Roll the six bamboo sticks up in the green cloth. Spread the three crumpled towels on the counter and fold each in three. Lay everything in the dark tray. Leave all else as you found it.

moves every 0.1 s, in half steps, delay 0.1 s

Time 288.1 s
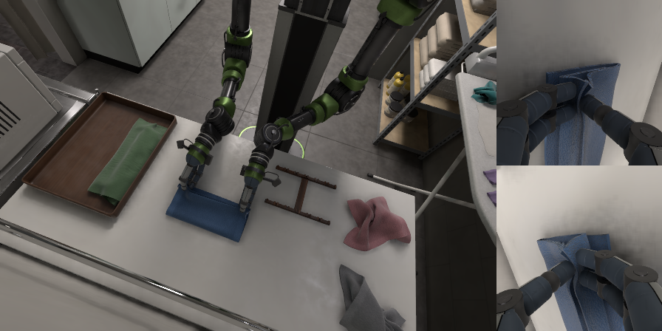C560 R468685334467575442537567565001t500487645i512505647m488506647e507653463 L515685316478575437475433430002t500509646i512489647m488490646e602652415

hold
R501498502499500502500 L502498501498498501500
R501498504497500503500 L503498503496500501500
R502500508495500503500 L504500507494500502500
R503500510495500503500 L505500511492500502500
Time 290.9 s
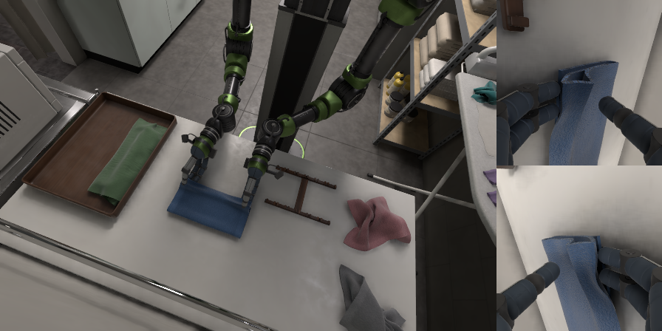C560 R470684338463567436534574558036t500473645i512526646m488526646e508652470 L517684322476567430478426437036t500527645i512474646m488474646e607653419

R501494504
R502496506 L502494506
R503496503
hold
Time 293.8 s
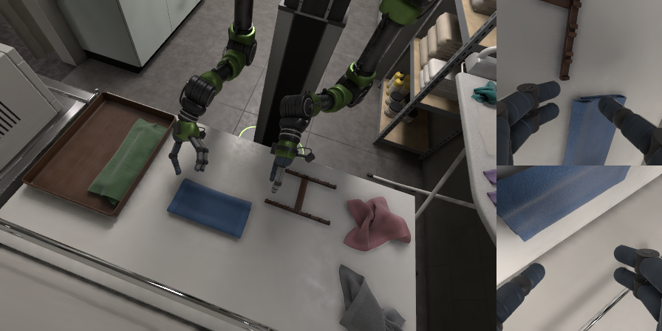C560 R471665338508532406571431483065t500458645i512541646m488540646e510653466 L540668330490590458479457412036t500527645i512474646m488474646e612653422

R504500484486558417500 L529496499514496496500
R504500484489560418500 L530496496514496496500
R505500486494564421500 L532496496512496497500
R507500486498566422500 L532496496512496497500
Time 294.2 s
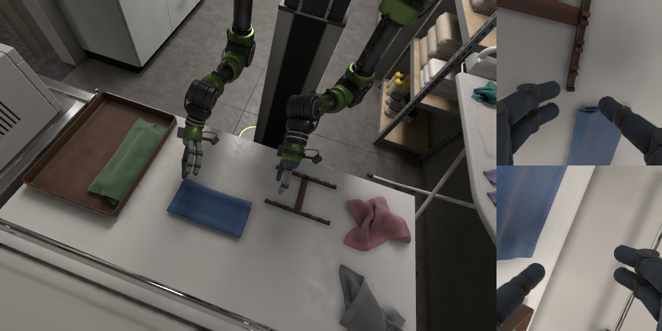C560 R471666335487527405519406471065t500458645i512541646m488540646e508653464 L546668329493593465481464409036t500527645i512474646m488474646e611653421

R506500484502566421500 L531494498512496497500
R504500482504566420500 L531494498514496498500
R502502483506566420500 L532496498514496498500
R502502483511566423500 L532496498514496498500
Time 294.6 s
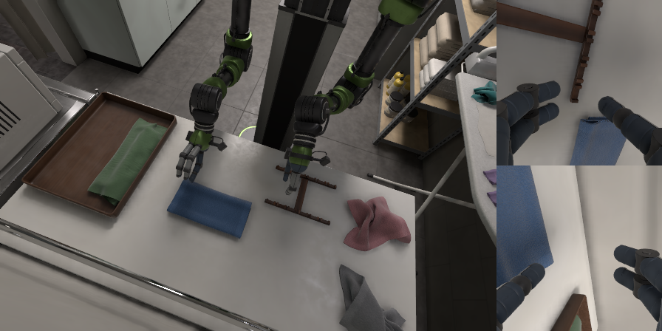C560 R471666332468538413469409472065t500458645i512541646m488540646e505653455 L550667329494596472482471406036t500527645i512474646m488474646e610653420

R504504482517568423500 L532496498514496496500
R504504482524568425500 L532496498514496496500
R501506481528568426500 L534496497514496496500
R499506482533566429500 L534496495514496496500
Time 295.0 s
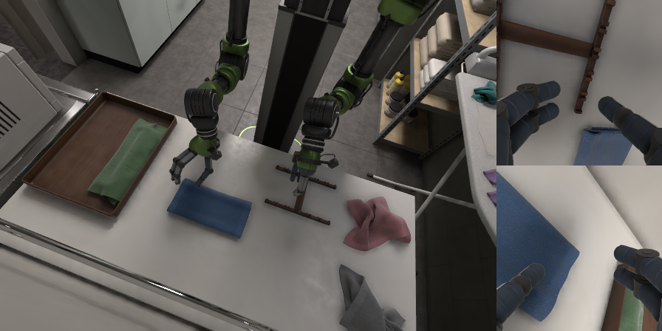C560 R472668328461569439419443488065t500458645i512541646m488540646e501651440 L557667328497598481484481403036t500527645i512474646m488474646e608653418

R497506480537566430500 L534496495514496498500
R497508480544564432500 L534496497516496498500
R497508480549562435500 L536496497516496498500
R497510482549556442500 L534496497514496498500
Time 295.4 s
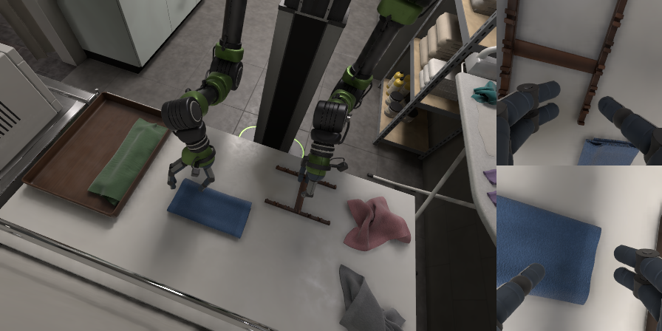C560 R471671325477594475403480513065t500458645i512541646m488540646e494645421 L563666328499600490486490401036t500527645i512474646m488474646e607653416

R498508484546548448500 L530496496512498497500
R497506488537536461500 L525498500510498497500
R498504492528524474500 L516498500508498498500
R499502498515512486500 L509498502
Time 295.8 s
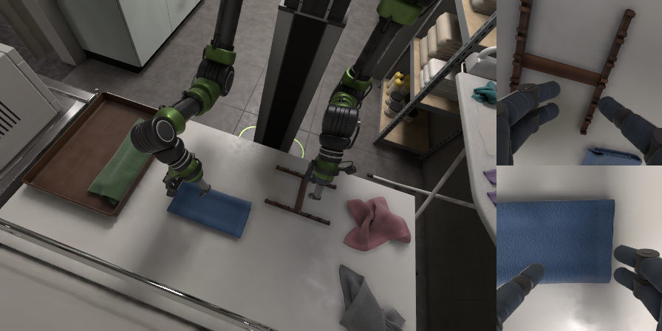C560 R471672324496600498405497530065t500458645i512541646m488540646e487638408 L567666327500600496487496401036t500527645i512474646m488474646e606653413

hold
hold
hold
R501506502
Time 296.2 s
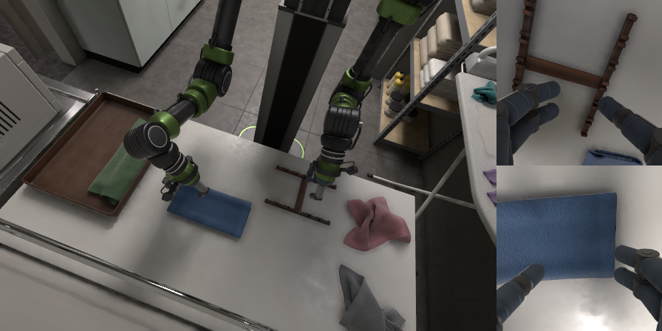C560 R471672324499600501405499532065t500458645i512541646m488540646e486637407 L567666327500600496488496401036t500527645i512474646m488474646e606653413

R501514502
R503528503
R503538503
R503548503
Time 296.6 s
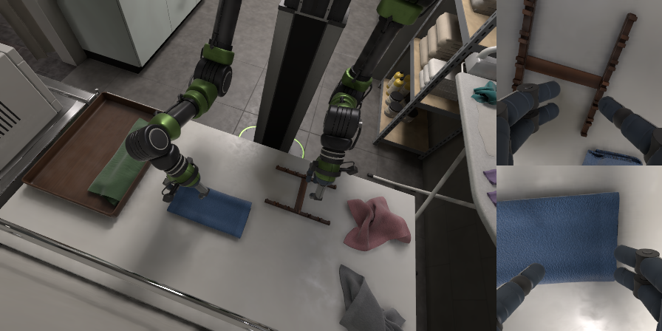C560 R472678324499600501405499532065t500458645i512541646m488540646e487637408 L567666327500600496488496401036t500527645i512474646m488474646e606653413

R503552503
R502548501
R501540502
R501526502
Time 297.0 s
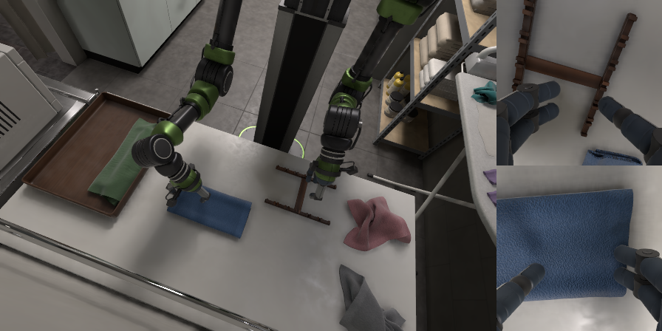C560 R472686324499600501405499532065t500458645i512541646m488540646e487638409 L567666327500600496488496401036t500527645i512474646m488474646e606653413

R501516502
hold
hold
hold
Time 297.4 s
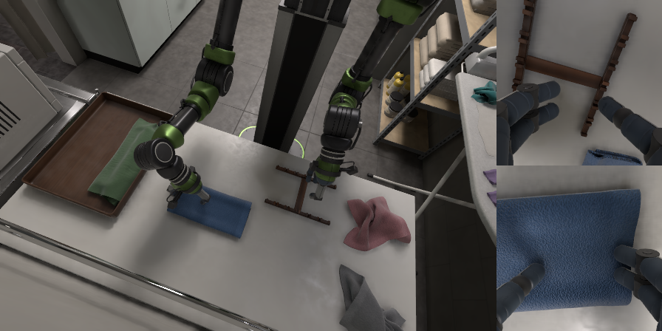C560 R472687324499600500405499532065t500458645i512541646m488541646e487638410 L567666327500600496488496401036t500527645i512474646m488474646e606653413

R501500502t500504500i500496500m500496500
Rt500505500i500495500m500495500
hold
Rt500505500i500495500m500495500
Rt500505500i500495500m500495500
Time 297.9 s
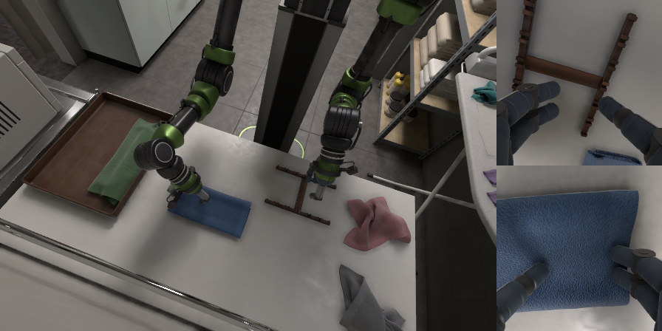C560 R472687324499600500405499532056t500463645i512536646m488536646e487638410 L567666327500600496488496401036t500527645i512474646m488474646e606653413

Rt500505500i500495500m500495500
Rt500505500i500495500m500495500
Rt500505500i500495500m500495500
Rt500505500i500495500m500495500
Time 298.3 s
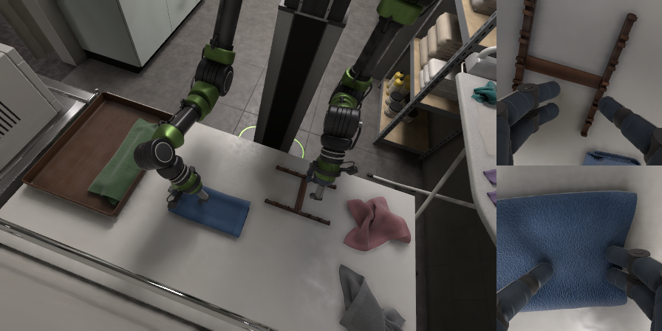C560 R472687324499600500405498532046t500468645i512531646m488531646e487638410 L567666327500600496488496401036t500527645i512474646m488474646e606653413

Rt500505500i500495500m500495500
Rt500505500i500495500m500495500
Rt500505500i500495500m500495500
Rt500505500i500495500m500495500
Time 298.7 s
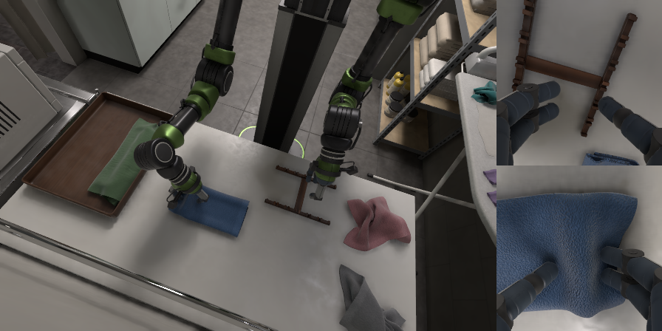C560 R472687324499600500405499532036t500473645i512526646m488526646e487638410 L567666327500600496488496401036t500527645i512474646m488474646e606653413

Rt500505500i500495500m500495500
Rt500505500i500495500m500495500
Rt500505500i500495500m500495500
Rt500505500i500495500m500495500
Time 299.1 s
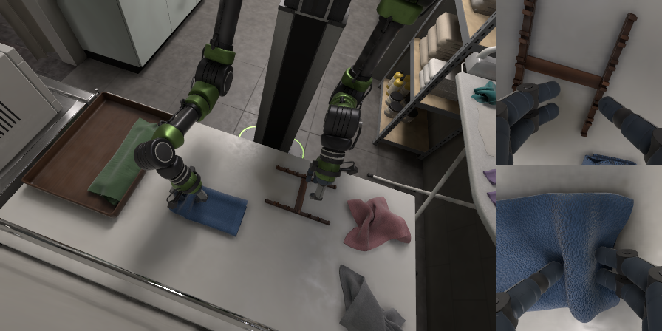C560 R472687324499600500405499532027t500478646i512522647m488521647e487638410 L567666327500600496488496401036t500527645i512474646m488474646e606653413

Rt500505500i500495500m500495500
Rt500506500i500495500m500495500
Rt500506500i500495500m500495500
Rt500507500i500494500m500494500
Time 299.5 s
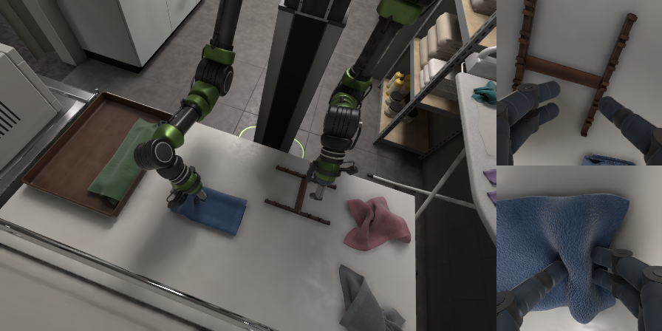C560 R472687324499600500405499532020t500481646i512519647m488519647e487638410 L567666327500600496488496401036t500527645i512474646m488474646e606653413

Rt500507499i500494499
Rt500502499i500493499m500493499
Ri500493499m500492499
Ri500493499
Ri500493499m500492499
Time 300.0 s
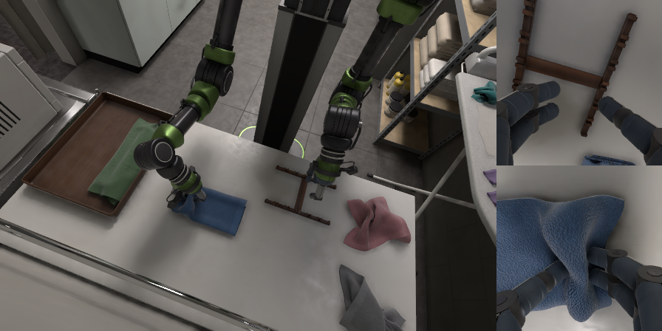C560 R472687324499600500405498532017t500480647i512514648m488515648e487638410 L567666327500600496488496401036t500527645i512474646m488474646e606653413

Ri500493499m500497499
Ri500493499
Ri500492499
Rt500508498i500494498m500493498
Rt500514495i500490495m500488496
Rt500521491i500485492m500483493
Rt500520491i500484493m500484493
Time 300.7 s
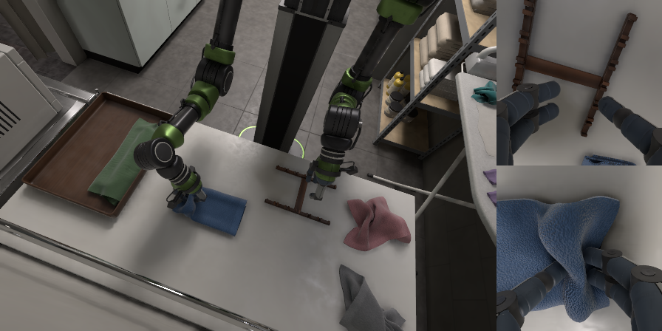C560 R472687324498600500405498532012t500482646i512511647m488512647e487638410 L567666327500600496488496401036t500527645i512474646m488474646e606653413

hold
Ri500486494
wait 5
R502496501
R504490501
R506480500499502498500
